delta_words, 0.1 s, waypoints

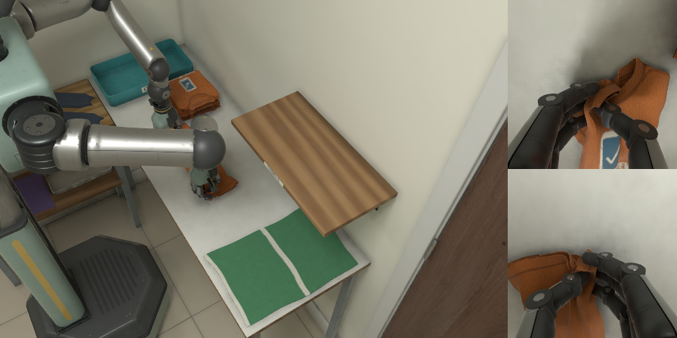R -149 1348 979, 1 100 0, -85 1 -53, 4, tips 0 -12 145, 23 -3 144, 0 10 148, -23 1 146. L -301 1349 1223, 1 100 1, 84 -1 54, 5, tips 0 10 145, 23 0 146, 0 -13 147, -23 -7 146. Base. Camera 2130, 1 78 62, 100 -1 0

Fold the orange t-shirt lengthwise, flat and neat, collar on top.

R left 10 down 1 near 6 tipaway 0 open 54t500472500i500537503m500524499r500534500 L left 10 down 2 near 7 tipaway 0 open 55t500534499i500466501m500478500r500472501 B501500500
